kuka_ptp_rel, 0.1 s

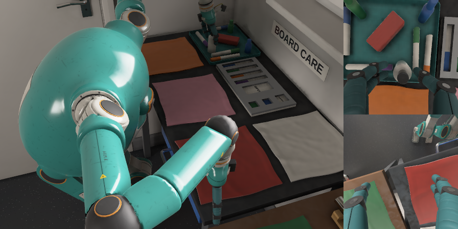R joints 87 102 -50 135 104 -86 -40, 369 -300 870, -1 0 -100, -13 99 0, 126, tips 0 -75 146, 12 74 147, -12 74 147. L joints 95 131 -77 124 -83 62 -48, 384 500 871, 23 9 -97, 37 -93 0, 53, tips 0 35 145, 12 -34 147, -12 -34 147. Torso joints 356. Base. Camera 306 -811 1622, -6 73 -68, 100 7 -1

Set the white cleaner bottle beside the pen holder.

L: GRIP(55.6)
